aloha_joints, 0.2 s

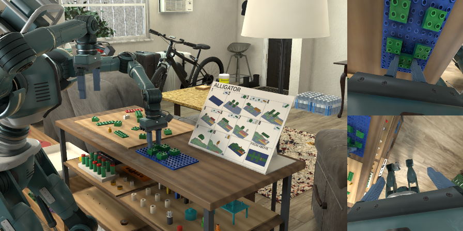R joints 124 39 -89 115 -56 98 -101, 331 -120 327, 0 0 -100, 0 -100 0, 110. L joints 92 44 -112 100 -92 70 15, 461 207 29, 0 0 -100, -65 -76 0, 30. Torso joints 384. Base. Camera 825 -1292 590, -18 95 -27, 98 18 -1
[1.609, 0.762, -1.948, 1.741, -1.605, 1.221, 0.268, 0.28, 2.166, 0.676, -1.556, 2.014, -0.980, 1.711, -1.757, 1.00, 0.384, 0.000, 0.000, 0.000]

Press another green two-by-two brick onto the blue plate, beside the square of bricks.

[1.591, 0.756, -1.953, 1.730, -1.614, 1.207, 0.266, 0.00, 2.165, 0.674, -1.557, 2.011, -0.981, 1.711, -1.759, 1.00, 0.384, 0.000, 0.000, 0.000]
